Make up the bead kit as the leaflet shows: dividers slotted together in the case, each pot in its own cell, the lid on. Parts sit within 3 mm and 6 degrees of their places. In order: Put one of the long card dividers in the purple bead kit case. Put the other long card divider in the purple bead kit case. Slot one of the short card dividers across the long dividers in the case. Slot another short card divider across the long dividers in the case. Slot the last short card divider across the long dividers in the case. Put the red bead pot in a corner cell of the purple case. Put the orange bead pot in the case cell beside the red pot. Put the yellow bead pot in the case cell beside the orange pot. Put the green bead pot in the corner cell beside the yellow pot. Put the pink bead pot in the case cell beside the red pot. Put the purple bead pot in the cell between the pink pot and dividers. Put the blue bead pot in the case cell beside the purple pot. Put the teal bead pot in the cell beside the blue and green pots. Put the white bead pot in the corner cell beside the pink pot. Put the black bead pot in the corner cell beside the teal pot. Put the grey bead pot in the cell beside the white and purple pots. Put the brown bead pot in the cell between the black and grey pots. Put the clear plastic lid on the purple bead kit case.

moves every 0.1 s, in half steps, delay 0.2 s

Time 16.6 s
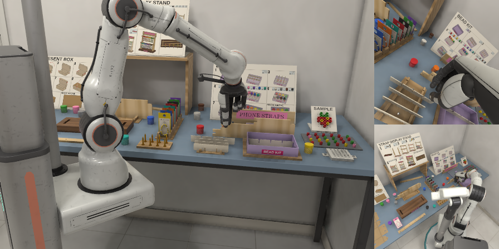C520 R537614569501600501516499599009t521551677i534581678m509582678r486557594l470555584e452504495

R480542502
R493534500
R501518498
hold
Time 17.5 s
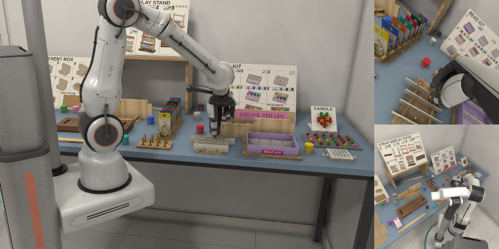C520 R531623570500600500516500599009t521551677i534581678m509582678r486557594l470555584e453504496

R500522500
R499524497
R499518497
R499510497
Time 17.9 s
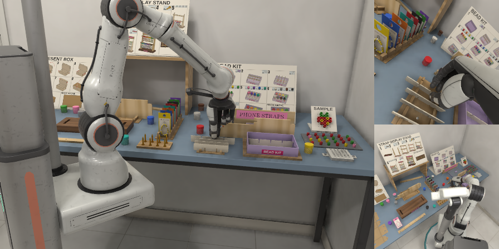C520 R531628570500600500516500599009t521551677i534581678m509582678r486557594l470555584e455504498

R498504499
hold
hold
R500498496t500501500i500498500m500499500
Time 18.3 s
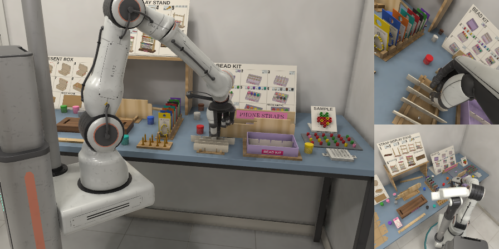C520 R531629570500600500516500599009t521551677i534581678m509582678r486557594l470555584e456505498

R499498495t500505500i500494500m500495500
R499500495m500495500
R499496497t500505500i500494500m500495500
R499482497t500499500i500498500m500499500
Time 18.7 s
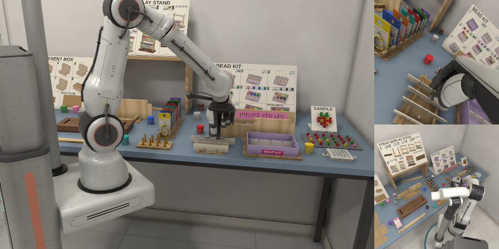C520 R531629570500600500516500599001t521555677i534577679m509577678r486557594l470555584e456505498

R501464498t500504499i499497499m500499499r500500499
R504448498t501508497i499496498m500497498r500500496l501501497
R510440494i499497498l501501496
R535442488502500501500t501508498i499496499m499496499r500500496l501501496
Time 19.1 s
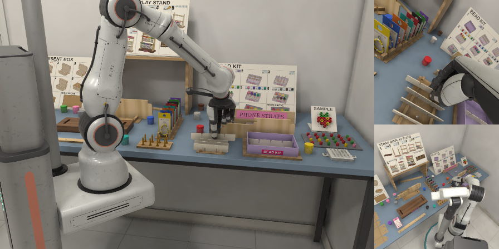C520 R531623569500600500516500599000t521556677i534575678m509576678r486557592l470555583e452504496

R562450479i499496499m499496498r500500496l501501496
R580466471502500501500r500500496
R591474468503500499500r500501496l500501497
R597484467r500501496l500501497
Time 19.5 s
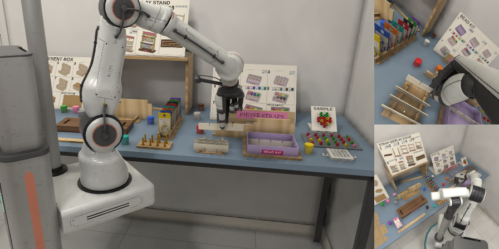C520 R543612565500600502516498599000t521556677i534575679m509576678r486557587l470557578e456504496

R598488465
R597492467503500499500r499501496l500501497
R596494468
R597500467
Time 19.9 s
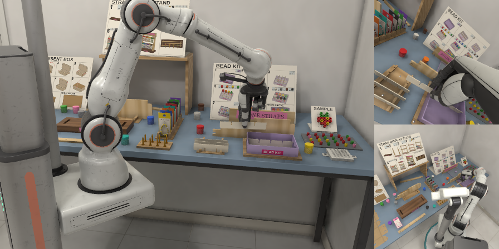C520 R564609558499600503515497599000t521556677i534575678m509576678r486558582l470558574e471509497

R589510467502500497500r500502498l500501499
R571524475
R551534481502502497500
R524538491
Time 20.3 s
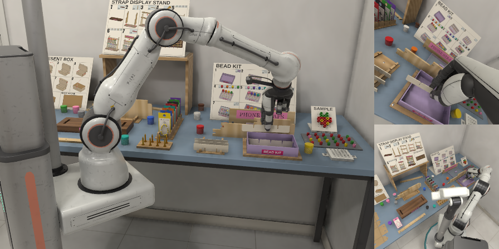C520 R584612552500600505515495599000t521556677i534575678m509576678r486560580l469560572e487518497

R507536497
R497520501501500498500
R497504501
hold
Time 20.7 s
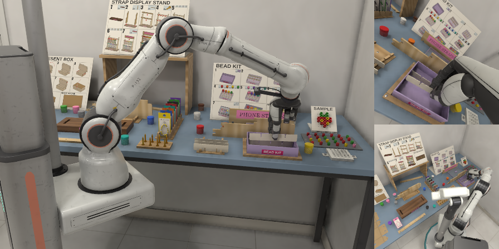C520 R587619551500600506516494599000t521556677i534575678m509576678r486560579l469560572e491521497

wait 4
R497498501
hold
hold
hold
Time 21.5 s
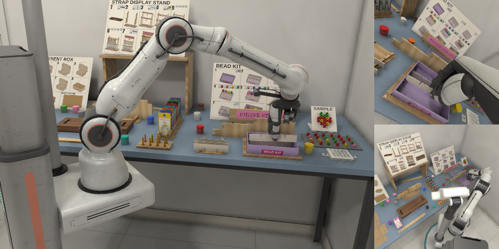C520 R587619551501600506516494599000t521556677i534575678m509576678r486560579l469560572e491521497

Rt500508497m500497499r500501500
R498498499502504501500
R497500501502506504500
R497504501502506504500
R497508501
R498510499
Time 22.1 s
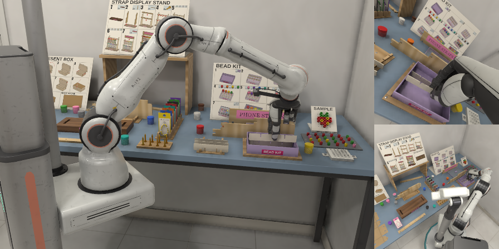C520 R587619551499600507519493598000t521556676i534575678m509576678r486561580l469560572e491521497

R498508499
R498508499
R498508499
R498510499
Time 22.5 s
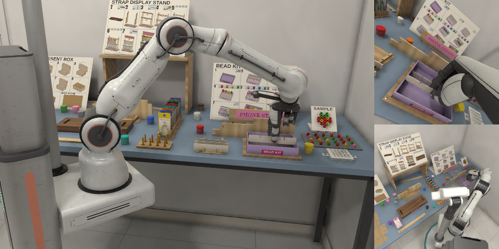C520 R587622551499600507520493598000t521556676i534575678m509576678r486561580l469560572e491522497

R498510499
R498510499
R498510499
R497510501
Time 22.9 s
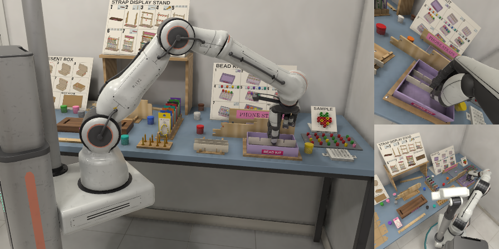C520 R587624551499600507520493598000t521556676i534575678m509576678r486561580l469560572e492522497

R497510501
R498510499
R498510499
R497512501
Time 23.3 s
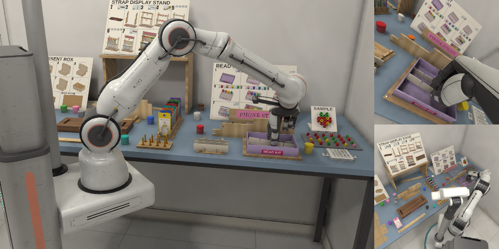C520 R587627551499600507520493598000t521556676i533575678m509576678r486561580l469560572e493523497

R498498499
hold
hold
hold
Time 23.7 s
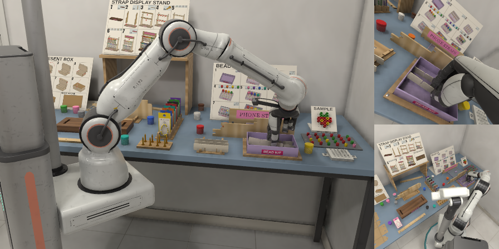C520 R587627551499600507520493598000t520556676i534575678m509576678r486561580l469560572e493523497

hold
Rt502507498
R497496501
R497490501
R497484501
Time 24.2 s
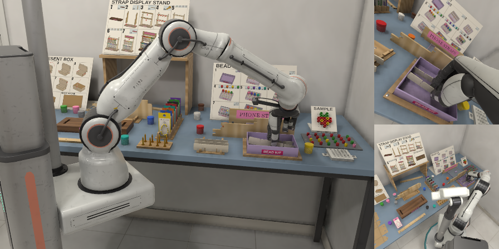C520 R587627551499600507520493598000t521556676i534575678m509576678r486561580l469560572e493523497

R498478499
R498474499
R498474499
R498476499
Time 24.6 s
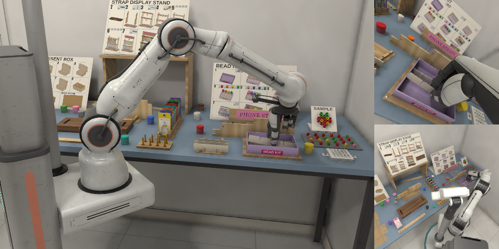C520 R587624551499600507520493598000t521556676i534575678m509576678r486561580l469560572e492522497

R498480499
R500484500
hold
R498496499
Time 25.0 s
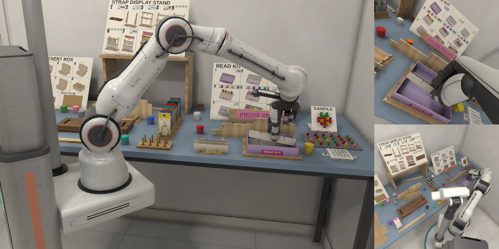C520 R587619551499600507520493598000t521556676i534575678m509576678r486561580l469560572e490521497

hold
hold
hold
R497500501502502497500
R496500500502502492500
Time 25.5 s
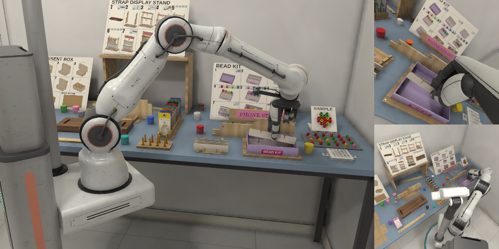C520 R587619551499600507520493598000t521556676i534575678m509576678r486561580l469560572e490521497

R494500499501500491500
R495500497502500489500
R496500500503502488500
R494502499501502487500
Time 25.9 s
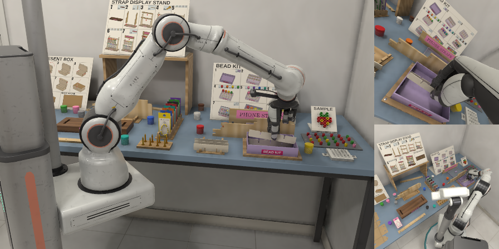C520 R587619551504600508520491598000t521556676i534575678m509576678r486561580l469560572e487518496

R494504499500500488500
R496506500501500491500
R498506499
R498508499
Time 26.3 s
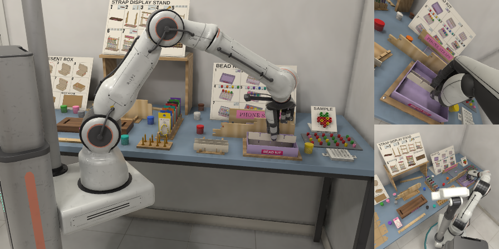C520 R586620551513599509520489597000t521556676i534575678m509576678r486561580l469560572e484516496

R498510499
R497510501
R498508499
R498510499
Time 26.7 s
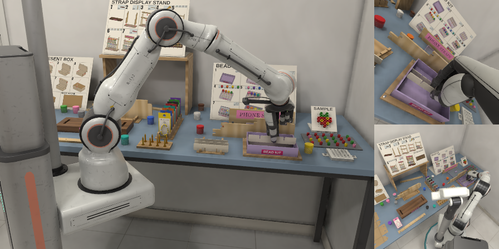C520 R586622551514599509520488597000t521556676i534575678m509576678r486561580l469560572e484516496

R498510499
R498510499
R498508499
R498510499
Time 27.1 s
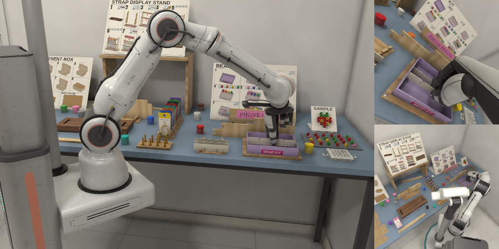C520 R586625551514599509520488597000t521556676i534575678m509576678r486561580l469560572e485517496

R498510499
R498510499t502507498i499495498m500496498
R498508499
R498508499
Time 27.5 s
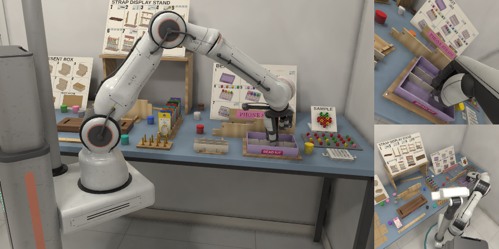C520 R586627551514599509520488597000t521556676i534575678m509576678r486561580l469560572e486518496

R498508499
R498508499
R498506499
hold
